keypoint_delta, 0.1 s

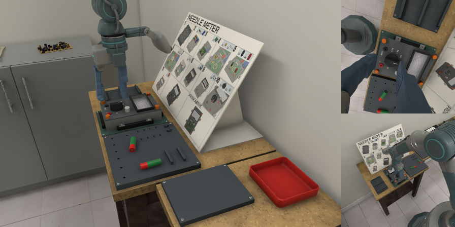R -156 358 737, 1 100 0, 93 -1 35, 50. Base. Camera 431, -1 50 86, 100 3 0

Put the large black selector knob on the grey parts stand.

R502515500500499498500500498 B500500500
